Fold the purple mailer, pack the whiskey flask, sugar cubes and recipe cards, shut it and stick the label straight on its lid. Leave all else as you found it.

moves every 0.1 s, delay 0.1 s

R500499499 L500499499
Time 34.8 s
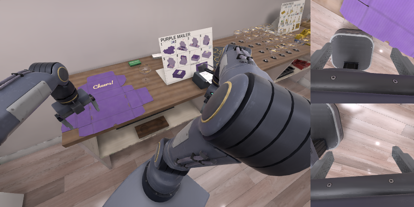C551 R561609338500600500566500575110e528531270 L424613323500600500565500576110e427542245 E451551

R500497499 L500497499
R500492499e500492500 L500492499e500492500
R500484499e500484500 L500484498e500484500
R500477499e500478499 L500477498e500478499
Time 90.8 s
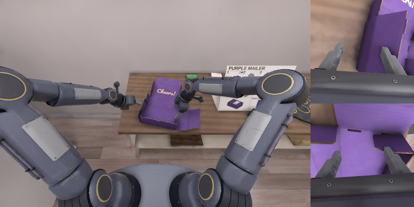C552 R533662360477597499498499400081e586561309 L472652366542580543590457491072e416549297 E500552

L527516497
L519517498499500500500
L513519498498501501491
L509521498497502505500
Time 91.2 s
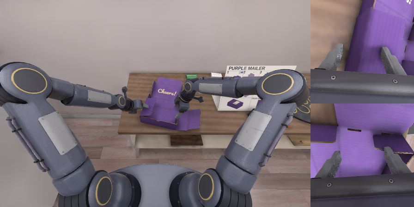C552 R533662360477597499498499400081e586561309 L480660365543580542590456492072e422551304 E500552

L508521499497502510481
L505521499497502516500
L501521499497501519491
L499518499498501521500
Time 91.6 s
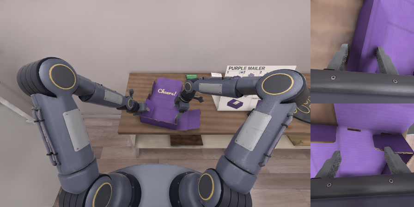C552 R533662360477597499498499400081e586561309 L482668364529588538596473491045e443549309 E500552

L496515500499500521492
L494511500500500517500
L492508500501500512481
L490504500501500508500
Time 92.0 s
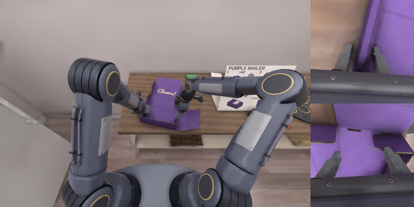C552 R532662360476597499498498400081e586561309 L480673365508592537599496490023e467550306 E500552

L489501500500500505477
L489499500
L490498500
L492498501500497502500
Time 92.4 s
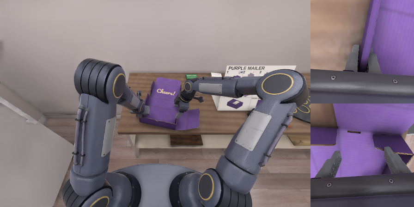C552 R533662360476597499498499400081e586561309 L478672364507592538599498488012e467549306 E500552

L494498502
L496498502
hold
L495504501
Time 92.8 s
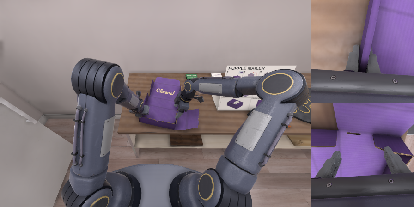C552 R533661360476597499498499400081e586561309 L478672364506592538599499488011e467549306 E500552

L495510501
L495513501
L496513501
L496514501
